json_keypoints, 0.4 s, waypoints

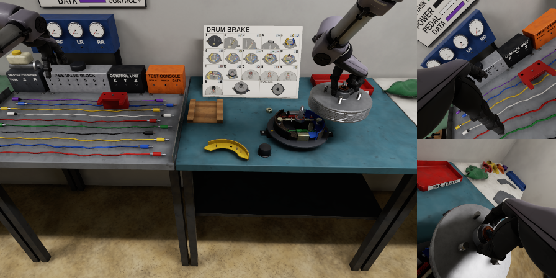R 227 -650 184, 0 0 -100, 22 -97 0, 40, tips 12 19 124, 23 73 125, 5 74 126, -12 42 56, -28 40 51. L 335 328 221, 0 0 -100, -100 0 0, 96, tips 15 12 123, 26 -105 124, 5 -106 125, -16 -106 122, -40 -102 103. Base. Camera -588 -223 635, 78 1 -63, 1 -100 -1
{"right": {"points": [226.9, -650.3, 304.1, 220.6, -620.7, 184.1, 233.9, -679.0, 184.0], "thumb": [12.3, 18.7, 124.4], "index": [22.8, 72.7, 125.4], "middle": [5.0, 74.3, 125.7], "ring": [-11.7, 42.4, 56.4], "little": [-27.6, 39.6, 50.7]}, "left": {"points": [335.1, 328.0, 340.6, 277.2, 327.9, 220.5, 393.2, 327.9, 220.6], "thumb": [15.0, 12.0, 123.1], "index": [25.9, -105.4, 124.4], "middle": [5.0, -106.2, 125.3], "ring": [-16.1, -106.3, 121.7], "little": [-39.7, -102.0, 103.2]}, "base": [0.0, 0.0, 0.000]}

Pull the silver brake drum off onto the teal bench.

{"right": {"points": [225.0, -764.0, 225.1, 214.5, -744.0, 105.1, 235.3, -784.2, 105.1], "thumb": [23.6, 78.6, 89.5], "index": [20.0, 39.4, 112.3], "middle": [5.0, 41.6, 109.9], "ring": [-11.5, 42.0, 56.7], "little": [-27.3, 39.3, 51.4]}, "left": {"points": [334.5, 327.7, 340.6, 276.6, 327.7, 220.6, 392.6, 327.7, 220.6]}}
